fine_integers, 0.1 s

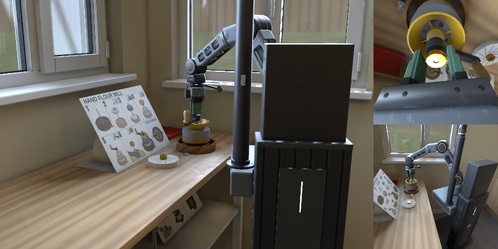R 383 353 951, 0 0 -100, -96 -27 0, 39. Base. Camera -1286 192 1274, 97 12 -22, 12 -99 0
38274,35302,95095,25016,-18982,-18,3887,0,0,0

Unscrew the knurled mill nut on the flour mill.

38289,35216,95082,20871,-23465,-19,3887,0,0,0
